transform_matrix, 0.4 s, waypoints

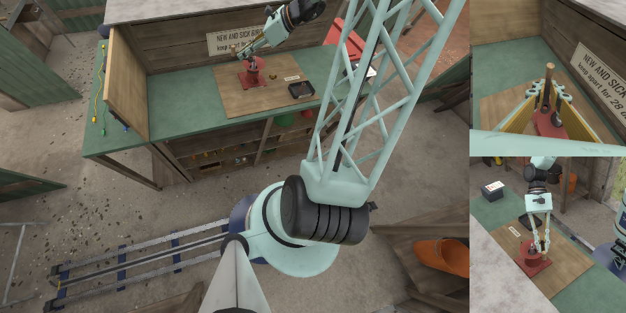R 816 -55 190, 38 62 -68, 85 -53 -1, 15. Camera 38 195 703, 40 -11 -91, -26 -97 0
matrix: 0.367 0.848 0.383 0.816 0.575 -0.531 0.623 -0.055 0.731 -0.008 -0.682 0.190; gripper: 0.015

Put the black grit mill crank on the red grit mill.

matrix: 0.329 0.869 0.370 0.846 0.577 -0.495 0.650 -0.089 0.748 0.000 -0.664 0.200; gripper: 0.000
